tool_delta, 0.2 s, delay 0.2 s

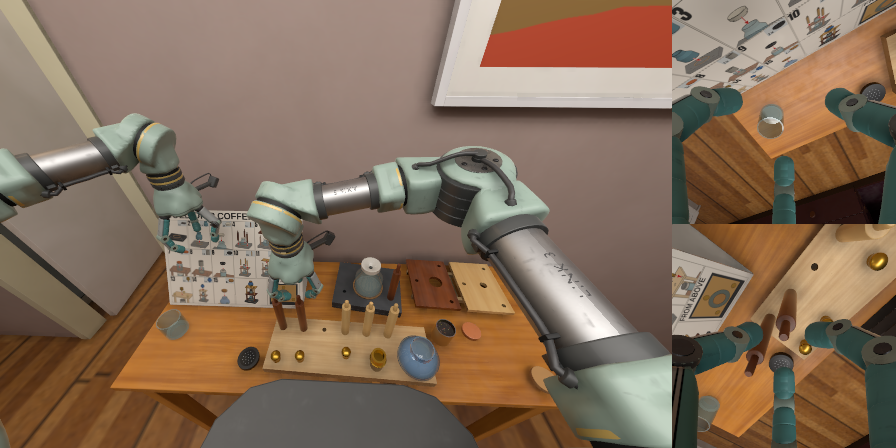R -85 435 309, 1 100 10, 9 10 -99, 37, tips 0 -27 147, 23 13 146, -23 14 146. L -347 377 420, 0 100 0, 100 0 -3, 69, tips 0 42 146, 37 -22 146, -37 -21 147. Base. Camera 645, 0 62 78, 100 0 0

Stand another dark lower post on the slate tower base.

R495502505500499500501t500500500i500500500m500500500 L500501500500500500499t500500500i500500500m500500500 B500500500
